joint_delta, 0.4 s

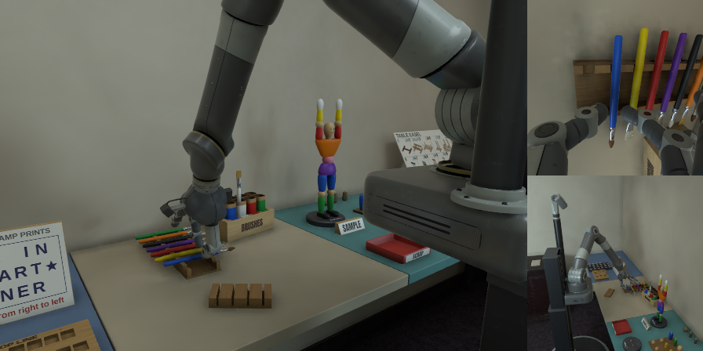R joints -70 47 -30 113 13 15 25, 515 329 56, 37 -5 -93, 93 10 36, 16, tips 0 -21 176, 30 106 171, 0 18 178, -30 105 172. Torso joints 746. Base. Camera -312 593 403, 87 -45 -20, -46 -89 0

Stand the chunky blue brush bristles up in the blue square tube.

R472475452499452606483501t500500499i500518487m500501500r500514490 B500500500
